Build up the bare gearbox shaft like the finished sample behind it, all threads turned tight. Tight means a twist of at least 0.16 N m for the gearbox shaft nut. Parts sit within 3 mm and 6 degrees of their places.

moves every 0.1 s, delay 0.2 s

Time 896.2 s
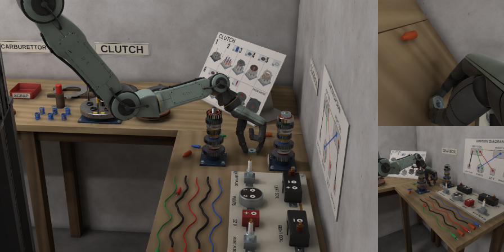C525 R555722675501596473600500503013t519533648i520577650m508552579r487550571e446669650

R484453497500497500500t501506499m500502499
R480450496499496501500t501507498r500501499
R479449495499496501500t501509498i501492498m500501500
R480449496500496501500t501510498i501491498m500500499r500501499
R480450496500496501500t501510498
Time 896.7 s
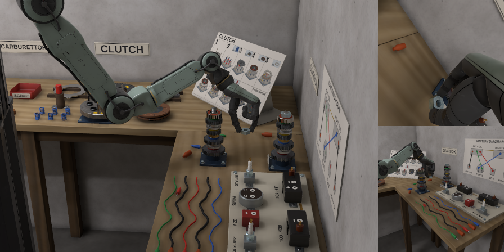C525 R547697673504596473600499509014t520533648i521577650m508554577r487551568e441671648

R477452494499496501500i501490498
R472456491499496501500
R464467486500495501500
R459479482500495502500
R466493484499496502500
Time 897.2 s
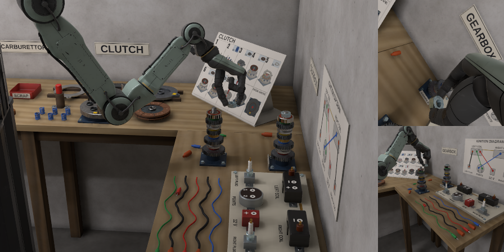C525 R532673669506596473598498518013t520533648i520577650m508554576r487552567e439673647

R478503488499498501500
R489506494
hold
hold
Rt501507499i501493498
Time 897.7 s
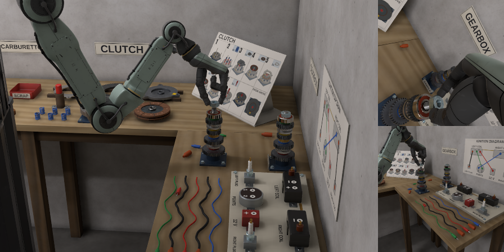C525 R521673663507596473598500522013t520533648i520577650m508554576r487552567e432676643

Rt501504499i501496499m500500502r500500501
R500502500m500500503r500499502
R500504500t500504499m500499503r500499503
R499506500m500499503r500499503
R499506500
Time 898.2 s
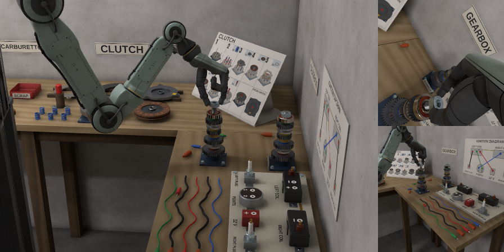C525 R521673663506596473598500522014t520532648i521578650m508553578r487551569e432677643

R499506500
R500505500
R500505500
R500505500
hold
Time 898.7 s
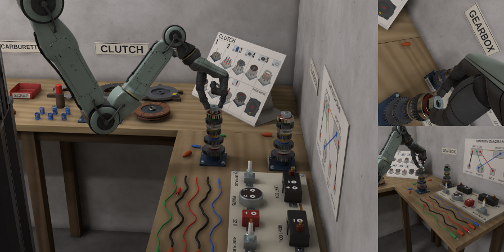C525 R521677663506596473598500522014t520532648i521578650m508553580r487550571e430677642

R500499500t501506499i500495499
Ri500494499m500501499r500500499
hold
R500500500t501507499
hold
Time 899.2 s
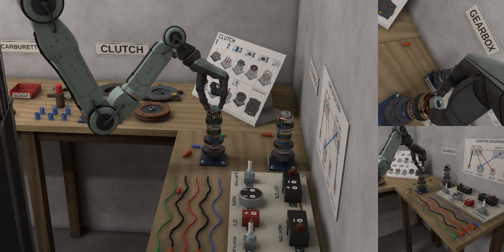C525 R521677663506596473598500522014t519532648i520577651m509553579r487550570e430677642

hold
Rt501505499i501496499m500500499
Rt500502500i500498500m500500499
Rt500499500i500501500m500500501
Rm500500501
Rt500499500i500501500
Rt500499500i500501500
Rt500497500i499503500
Rt500495500i499506500m500500502r500499503
Rt500497500m499501504r500499506
Rt501500500i500502499m499502505r500499506
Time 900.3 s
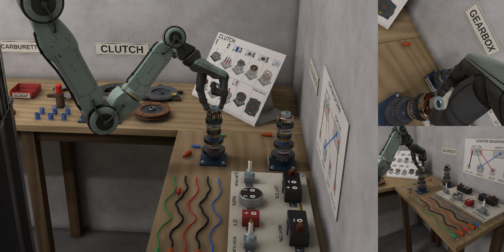C525 R521677663506596473598500522019t519529649i520581651m509553579r487550570e430677642

Rt500502500m500499506r500499505
Rm500498505r500499503
R500500501502500500500t500501500m500498504r500500502
R499500503508500502500m500500502
R499500505514500503500m500500502r500500501
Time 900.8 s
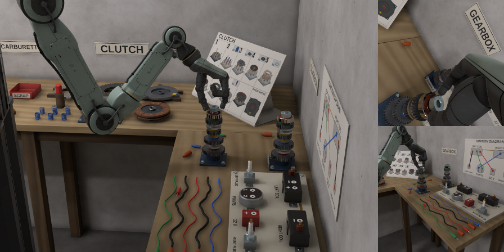C525 R521677663506596473598500522021t519528649i520584650m508552587r487548578e430678642

R499500505517500504500
R497501505517500504500
R493501502511500502500
R490500496
R496500480
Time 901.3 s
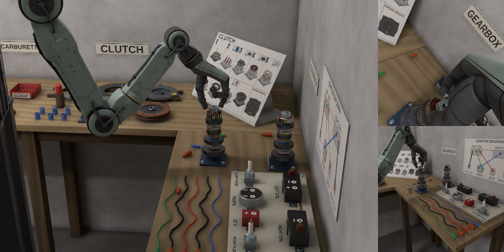C525 R519677667500600499598500522021t519528649i520584650m508552589r487548580e429678638

R506500467
R517500475
R522500496i500494500
R512500521i500498500
R497500536
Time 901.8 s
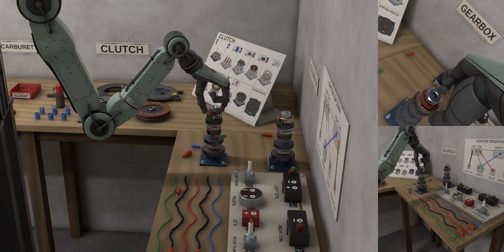C525 R522677658500600501598500522021t519528649i520585650m508552590r487548580e432677635

R483500526
R478500504t506508499
R488500478
R503500464t500501500
R517501475t499499500
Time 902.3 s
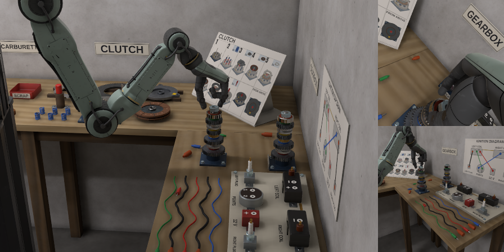C525 R517677666500600500598500522020t520529649i520584650m508552590r487548580e428679636

R522501497i499494499
R512500522i500498500
R497500535
R483499525t505504500
R478500504t506509500
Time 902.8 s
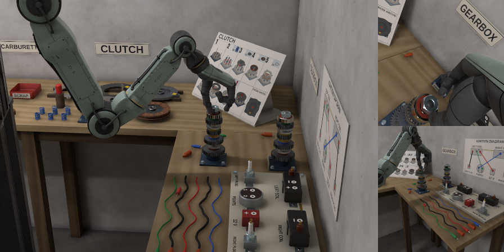C525 R524678663500600500598500522027t513522649i520583650m508552590r487548580e433677638

R488500479t502504500
R503500464t500501500
R517500475t499499500i499498499
R522501497i499495499
R512500521i500498500
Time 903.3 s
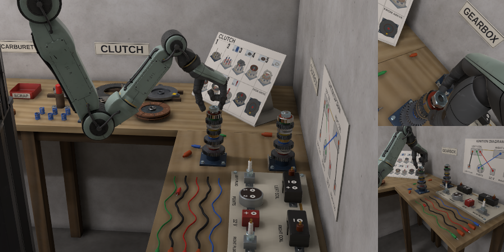C525 R520678658500600500598500522021t520530649i520586651m508552590r487548580e430678634

R497500535i500499500
R483499525t505503500
R478500504t507508500
R488501479t502503500
R503500465t500501500
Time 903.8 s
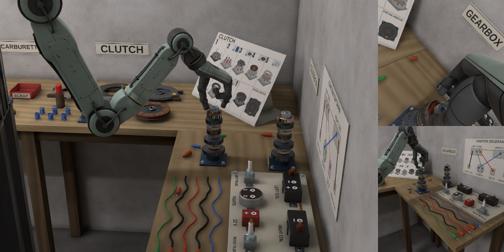C525 R519677667500600500598500522022t519527649i520583650m508552590r487548580e429678637

R517500475
R522500497
R512500522
R496500536
R483500525
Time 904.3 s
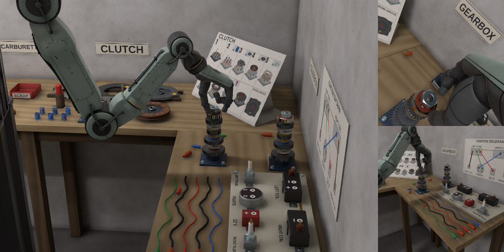C525 R524678659500600501598500522021t519528649i520584650m508552590r487548580e433677636

R478500504t506508499
R488500479t502503499
R504500464t500501500
R518501475t499499500
R522501497
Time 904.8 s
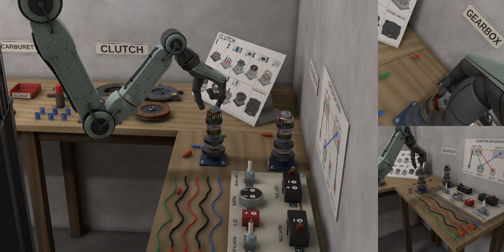C525 R518677662501600500597499522022t520530648i520588651m508552590r487548580e428679635

R512500521
R496500535
R482499525t505504500
R478500504t506508500
R488500479
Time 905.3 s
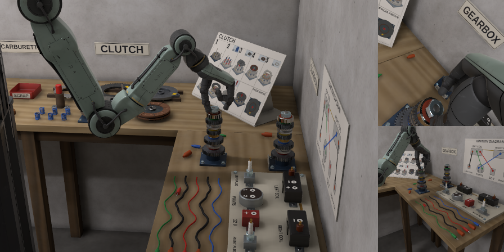C525 R522678667500600500597500522025t517524649i520584650m508552590r487548580e431678638

R504500465t500501500
R517501475
R522500497t499499500i500495499
R512499522
R496500535
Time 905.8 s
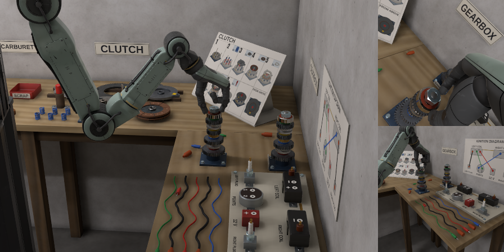C525 R522678658500600501598500522020t520529649i520584650m508552590r487548580e432678635

R483500525t505504500
R478500504t507508499
R488500479t502503500i500500501
R501501464
R505501472t499500500
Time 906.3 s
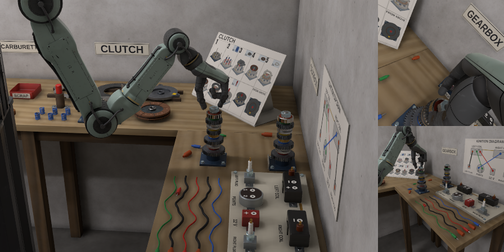C525 R517678666501600500598500522020t520529648i520583650m508552590r487548580e428679636

Ri500494499
R499500499
Ri500499499
hold
hold
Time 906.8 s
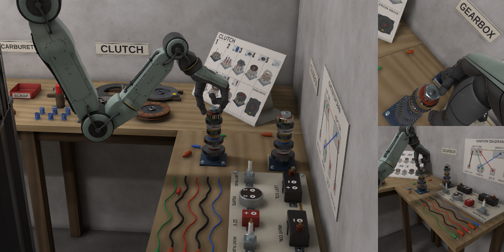C525 R519678657500600500598500522020t520529649i520583650m508552590r487548580e428679634

R513500502
R522499508i500501500
R513500524
R497501534
R482500524
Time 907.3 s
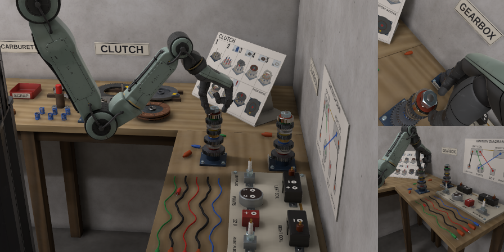C525 R524678660500600500598500522021t518528649i520584650m508552590r487548580e433677636

R477500504t507509500
R488500480t502503500
R504500465
R518500474t499499500i499498500
R522501496i499494500
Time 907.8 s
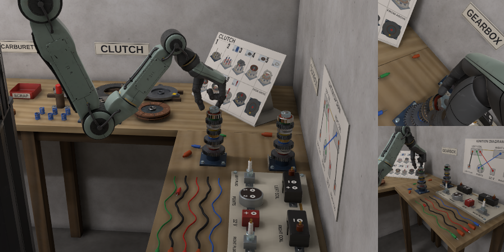C525 R518678662501600500597499522022t520529649i521588650m508552590r487548580e428679635

R512500522i499498500
R496500536i500499500
R482499525t505504500
R478500503t506509500
R489500479t502503500
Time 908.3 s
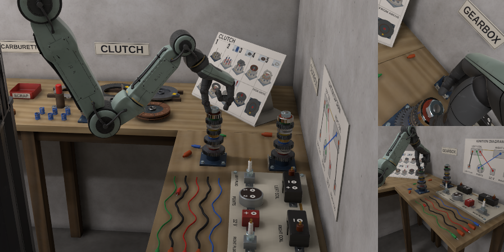C525 R522678667500600500597500522025t517524649i520584650m508552590r487548580e431678638

R504500465t500501500
R517501475
R522501497t499499500i500495499
R512500522
R496500535
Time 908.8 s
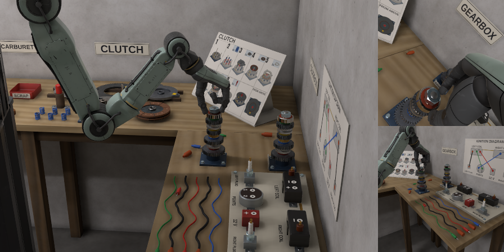C525 R522678658500600501598500522020t520529649i520584650m508552590r487548580e432678635

R482499525i499500500
R478500504t507508499
R488500479t502503499
R504500465
R517500475i500497499
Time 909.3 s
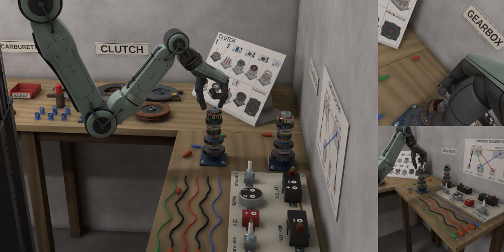C525 R517678666501600500598500522020t520529649i520584650m508552590r487548580e427679636

R522500497i501495499
R512500522
R496500535
R483500525t505504500
R478501504t505508500i499500500
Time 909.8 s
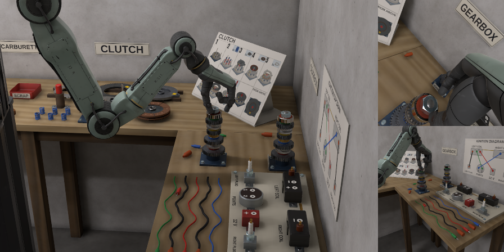C525 R524678663500600500598500522027t514522648i520584650m508552590r487548580e432677637

R488500479t501503500
R504500464
R517500475t500499500i500497500
R522500497i500495500
R512500522i500498500
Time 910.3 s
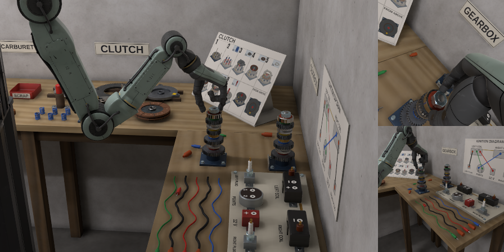C525 R520678658500600500598500522021t520529649i519586650m508552590r487548580e430678634

R496500536
R483500525
R478500503t505508500
R488500479t501503500
R504500465
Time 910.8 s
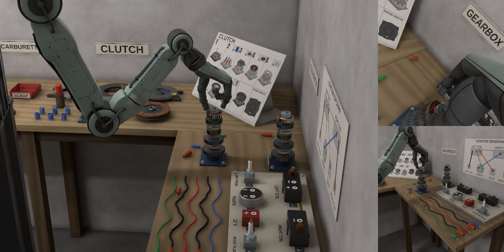C525 R519678667500600500598500522022t519527649i520583650m508552590r487548580e428679637

R517501475t499500500
R522501497
R512500522
R496500535
R482499525t506504500
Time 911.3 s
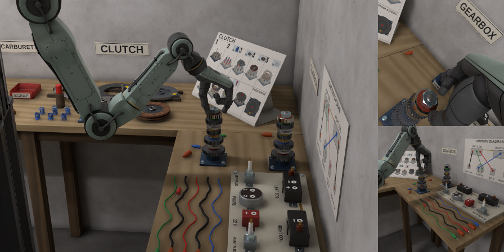C525 R524678659500600501598500522021t518528649i520584650m508552590r487548580e432677636

R478500505t509509500
R489501480t503503500
R504500465t500501500
R517500475t499499500
R521500496i500494499
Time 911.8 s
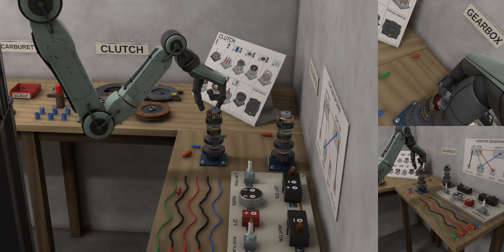C525 R518678662501600500597499522022t521529649i520588651m508552590r487548580e428679635

R512500521i500499500
R497500536499499500500
R489499527500494499500t503505499
R489499508500488499500t506510499
R495500489500485500500t502503500
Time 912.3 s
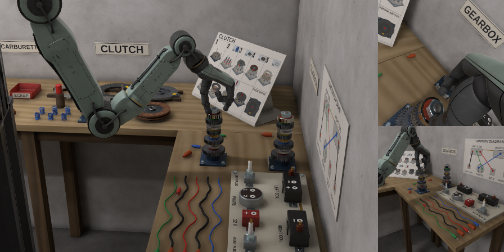C525 R522678667500600500597500524026t517523649i520584650m508552590r487548580e431677638

R501500481501486500500t500501500
R502500486501492500500t500499500
Rt499500500
hold
hold
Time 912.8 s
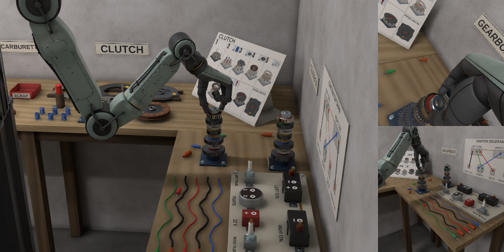C525 R521678662501600500590499544020t520529649i520584650m508552590r487548580e432678634

R500500500500494501500
R501500499500488501500t500502500i500498500
R501500499500491500500t500505500i501494500
Rt500505500
Rt500501500i501494500
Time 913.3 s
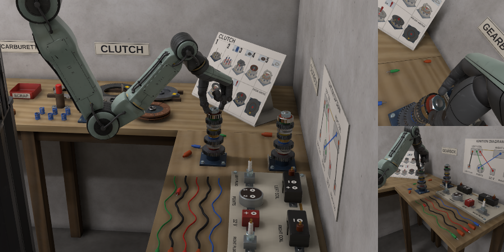C525 R521678662500600500585500553019t519530649i520583650m508552590r487548580e434677633

Ri500494500
Rt501507498i500494498m500500499
Rt502516496i502487496m500500497r500500497
Rt502524493i503480493m500499496r500500496
R499499500500502500500t502524493i503480493m500500496
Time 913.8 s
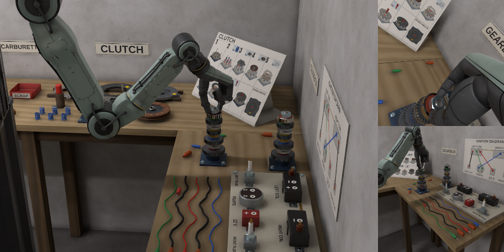C525 R521678663500600500584500554014t519532649i521577650m508552589r487548579e433677633

R500500500500510500500i503479493m500500496r500500497
R500500500500519500500m500500496r500500497
R500499500500524500500m500500496r500500497
R500499499500525500500t506523494m500500496r500501497
R500500499499524500500t508523494m500500496r500501497
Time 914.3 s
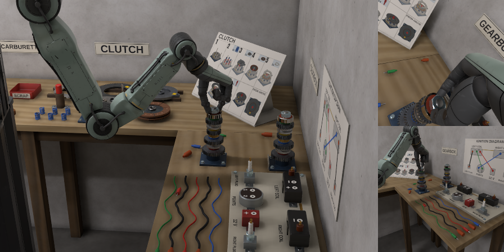C525 R521678663500600501593500536011t516534648i521576650m508552582r487548574e431678635

R500500499499524500500
R500499499500525500500t510523493m500501497r500501497
R500499499500525500500
R500500499499525500500
R499499499499523500500t513524493m500501499r499502499
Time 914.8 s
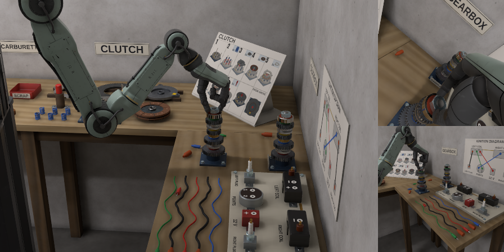C525 R521678663500600501599500490012t513534648i521576650m508553577r487550569e430678640

R499499498499514500500t516524494
Rt519524494
R498499498500502501500
Rt521524493i502481493
hold
